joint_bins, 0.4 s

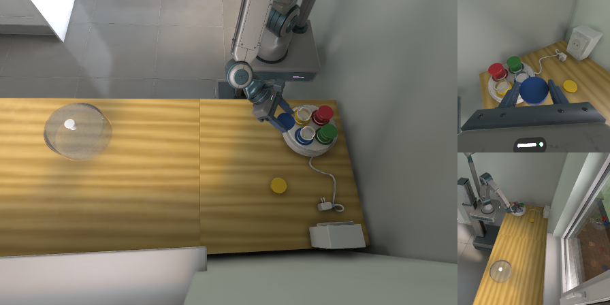R joints 45 18 19 125 61 60 45, 480 -19 194, 34 74 -58, 91 -42 0, 59. Torso joints 474. Camera 816 -267 827, -34 9 -94, 4 100 8

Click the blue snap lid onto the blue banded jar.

98 154 143 128 123 110 111 114 128
